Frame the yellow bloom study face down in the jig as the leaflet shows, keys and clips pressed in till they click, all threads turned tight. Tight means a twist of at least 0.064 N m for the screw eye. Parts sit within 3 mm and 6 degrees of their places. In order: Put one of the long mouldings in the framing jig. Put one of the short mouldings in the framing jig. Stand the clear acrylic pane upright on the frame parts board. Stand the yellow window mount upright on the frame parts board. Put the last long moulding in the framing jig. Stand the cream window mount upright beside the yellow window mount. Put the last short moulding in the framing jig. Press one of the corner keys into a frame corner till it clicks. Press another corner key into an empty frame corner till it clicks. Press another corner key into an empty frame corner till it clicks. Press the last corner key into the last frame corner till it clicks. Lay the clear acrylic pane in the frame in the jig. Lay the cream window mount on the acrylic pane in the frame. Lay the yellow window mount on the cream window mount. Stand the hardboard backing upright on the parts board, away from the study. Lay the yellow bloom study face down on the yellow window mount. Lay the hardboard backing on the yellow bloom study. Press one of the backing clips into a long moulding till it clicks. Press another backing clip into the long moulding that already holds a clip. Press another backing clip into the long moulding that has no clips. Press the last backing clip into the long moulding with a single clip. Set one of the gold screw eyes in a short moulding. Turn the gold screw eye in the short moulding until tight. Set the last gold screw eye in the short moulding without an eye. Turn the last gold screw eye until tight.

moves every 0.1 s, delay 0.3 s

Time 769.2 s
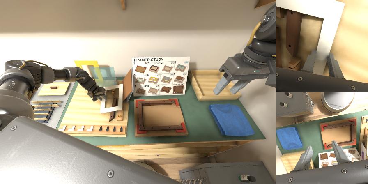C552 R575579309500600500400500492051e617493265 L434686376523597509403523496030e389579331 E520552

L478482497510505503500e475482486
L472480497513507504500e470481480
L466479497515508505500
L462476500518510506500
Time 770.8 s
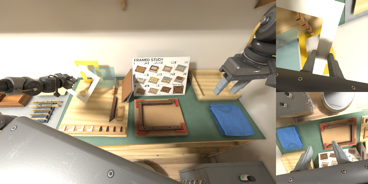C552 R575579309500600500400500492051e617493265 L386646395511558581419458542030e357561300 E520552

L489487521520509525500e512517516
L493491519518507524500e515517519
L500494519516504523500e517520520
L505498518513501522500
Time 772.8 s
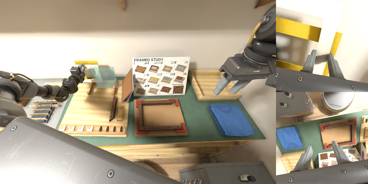C552 R575579309500600500400500492051e617493265 L398641420502511599500401511030e377583319 E520552

hold
L501501502
L500501502
L500501501501500500500
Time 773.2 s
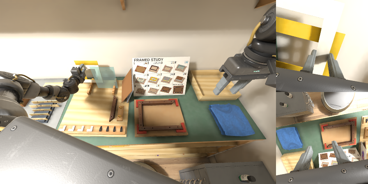C552 R575579309500600500400500492051e617493265 L398642420502511599500401511030e378584319 E520552

L499500496504500500500
L499500490508500500500
L500500488508500500500
L500501490506500500500e506511500
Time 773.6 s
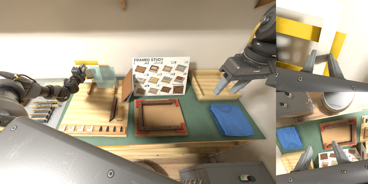C552 R575579309500600500400500492051e617493265 L398643421502511599500401511030e379584320 E520552

L500500494504500500500
hold
hold
hold
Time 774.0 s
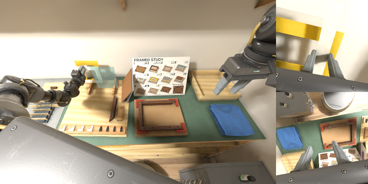C552 R575579309500600500400500492051e617493265 L398643417502502600500400502030e381589319 E520552

L500507500
L500514500
L500519500
L500517500500500500510
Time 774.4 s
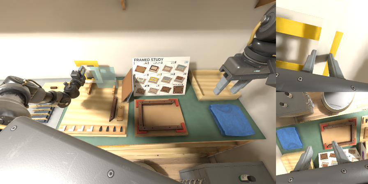C552 R575578309500600500400500492051e617493265 L398643417502500600500400500030e381590319 E520552

L500511500
hold
L500500499
hold
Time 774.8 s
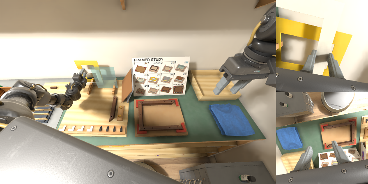C552 R575579309500600500400500492051e617493265 L398650416503500600500400500030e385596319 E520552

hold
hold
hold
L500499495
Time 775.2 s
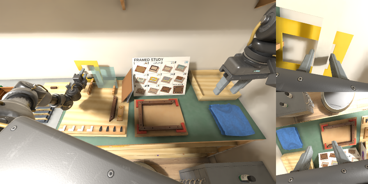C552 R575579309500600500400500492051e617493265 L398650417502500600500400500040e386597319 E520552

L500500490499500500500
L503502482497502500500
L508503475494506500500
L518507472488512502500
L528511471482519503510e476464497
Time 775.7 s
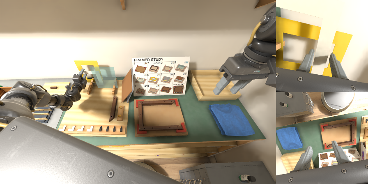C552 R575579309500600500400500492051e617493265 L398650415502500600500400500040e384596318 E520552

L536514471478524505500e475459495
L540516470475526507500e476459493
L541517468474528510500
L540516466474528512500
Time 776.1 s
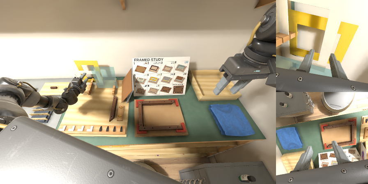C552 R575579309500600500400500492051e617493265 L405653404517516597504401516040e376587316 E520552

L539516465475529515500
L538516466477528517500
L536516466479528520500
L535515465480528522500
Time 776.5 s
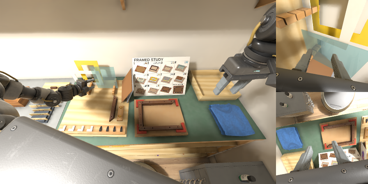C552 R575579309500600500400500492051e617493265 L420660392544550575526413543050e369572314 E520552

L534514466483529523500
L531513467485528524500e537495536
L530513468488528526500e545499538
L529512469490527527500
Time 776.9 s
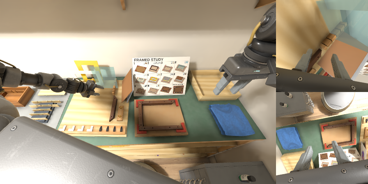C552 R575579309500600500400500492051e617493265 L435666378548579538563439547050e372565320 E520552

L527513472493526527500
L524514476496524525500e566505535
L518518483498517518500e552514522
L511522489499511512500e538520512
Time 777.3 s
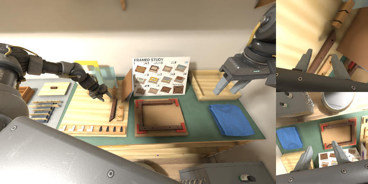C552 R575579309500600500400500492051e617493265 L447672365527596508593472525050e389563335 E520552

L504516495499505506500
L501507498
hold
hold
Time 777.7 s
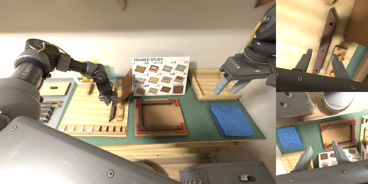C552 R575579309500600500400500492051e616493265 L454679357502600500600498501050e409568345 E520552

hold
hold
L500507501501501500500
L501513502
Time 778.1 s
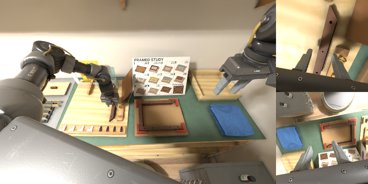C552 R575579309500600500400500492051e617493265 L455680357500600500600500499050e412569345 E520552

L500516501
L501514501
L500509500
hold
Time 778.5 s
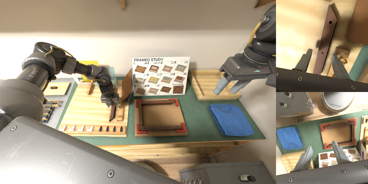C552 R575579309500600500400500492051e617493265 L455683357499600500600501498050e413571345 E520552

hold
L500500499500500500460
L500500500500500500460
L500500500500500500460
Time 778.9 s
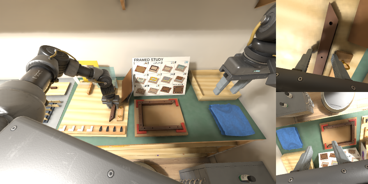C552 R575579309500600500400500492051e617493265 L455687358500600500600500498050e414574345 E520552

L500500500500500500470
hold
hold
hold
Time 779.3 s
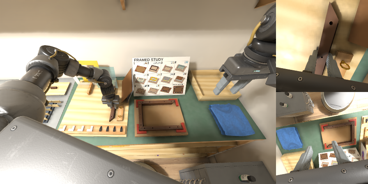C552 R575579309500600500400500492051e617493265 L455687358500600500600500498024e414574345 E520552

hold
L500495500
L500490499
L500481498
L500472495
L500462490
L500455484
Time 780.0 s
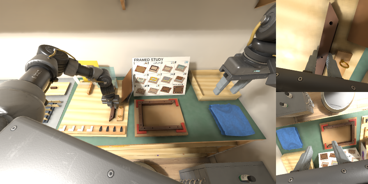C552 R575579309500600500400500492051e617493265 L455685357500600500600500498024e413572345 E520552

L500450479e484469498
L500448476e486466498
L500448475e489466498
Re500501499 L500448475e490467497
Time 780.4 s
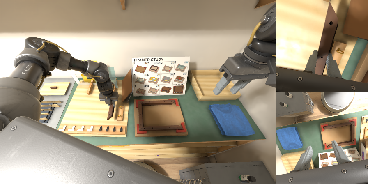C552 R575579309500600500400500492051e617493265 L455671354500600501600500498024e408564344 E520552

L500447475e492467496
L500451477e494467496
L499469484e497480497
L500488493e498493499
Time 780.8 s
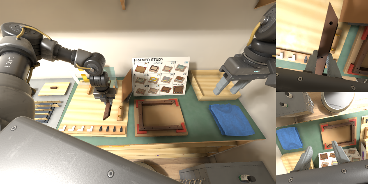C552 R575579309500600500400500492051e617493265 L455650344500600501600500498024e403551343 E520552

Le501499501
L500500501
hold
hold
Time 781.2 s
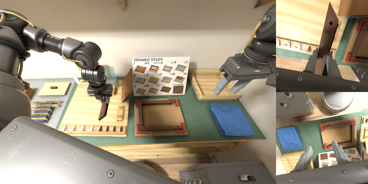C552 R575578310500600500400500492051e617493266 L455636338500600501600500498024e401542342 E520552

hold
hold
L501499500
L501499500
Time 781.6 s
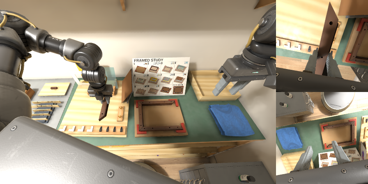C552 R575580309500600500400500492051e617493266 L455638337500600500600500498024e401543342 E520552

hold
hold
B500500499
B500500491
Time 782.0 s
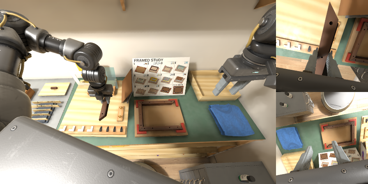C552 R575580309500600500400500492051e617493266 L455638337500600500600500498024e401543342 E520552

B500500476
L502499500 B500500458
R503500499 B500500444
R504500498 B500500435
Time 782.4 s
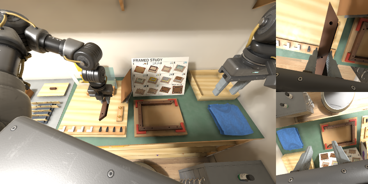C552 R575579309500600500400500492051e617493267 L455638337500600500600500498024e401543341 E520552

L502499499 B500500431
B500500432
B500500438
L499500500 B500500449
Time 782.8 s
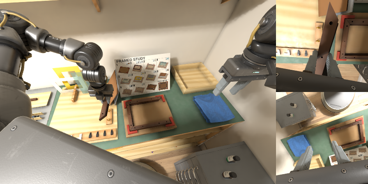C552 R575580309500600500400500492051e615493268 L455638337500600500600500498024e398543340 E520552

L499500500 B500500463
B501500480
R498500501 L498500500
L497500500
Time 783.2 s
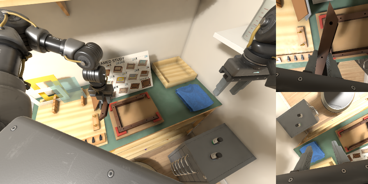C552 R575580309500600500400500492051e616493267 L456638338499600500600501498024e400543341 E520552

hold
hold
hold
hold
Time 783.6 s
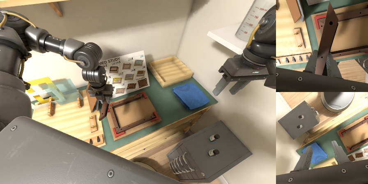C552 R575580309500600500400500492051e617493265 L455638337500600500600500498024e401543342 E520552

hold
L500500500
hold
hold
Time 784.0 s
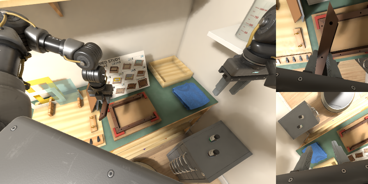C552 R575580309500600500400500492051e617493266 L455637337500600500600500498024e401543342 E520552

L505502501500505500500
L510505503500512500500
L519510507500522500500
L526514510500531500500
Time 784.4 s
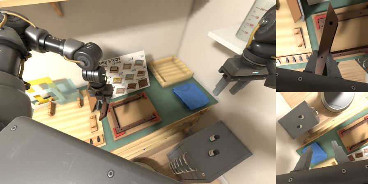C552 R575580309500600500400500492051e617493266 L455638337500600500600500498024e401543342 E520552

L531517511500536500500
L532518512500539500500e534508512
L533518512500540499500
L533518512500540499500
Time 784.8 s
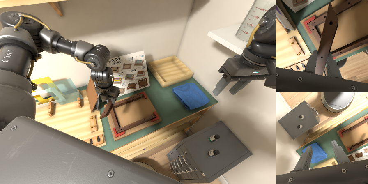C552 R575580309500600500400500492051e617493266 L464642340499600500593500464024e409545346 E520552

L532519511501539499500
L532518512501539500500
L533518512500540500500
L533517512500540500500e539507503
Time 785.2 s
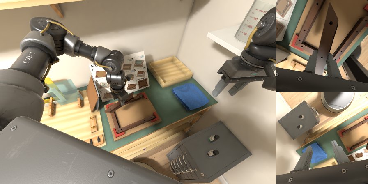C552 R575581309500600500400500492051e617494266 L477651345500600500561500421024e423551350 E520552

L533518511500540499500e537506501
L532517511500539499500e538506500
L532517512500540500500
L532518512501539500500
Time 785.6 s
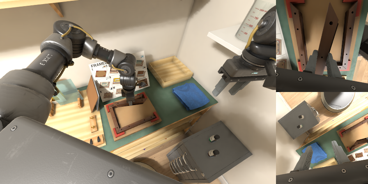C552 R575580309500600500400500492051e617493266 L490658350499600500510500400024e438554351 E520552

L533518512501540499500
L533518512500540499500
L532517512500539500500e536514490
L531519511500537500500e536518488
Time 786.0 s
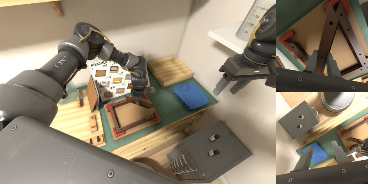C552 R575579309500600500400500492051e617493265 L503664355500600500455500410024e454556351 E520552

L525522509501531500500
L518523507501524500500
L510515504501513500500
hold
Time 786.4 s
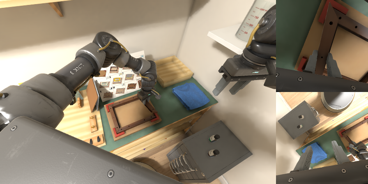C552 R575580309500600500400500492051e617493266 L516673360500600499416499445024e469562347 E520552

hold
L499499499500500499500
hold
hold
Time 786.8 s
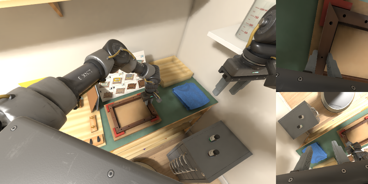C552 R575580309500600500400500492051e617493266 L520678361499600500408500460024e477567343 E520552

L500501500
L500502500
L499504499
L499505499
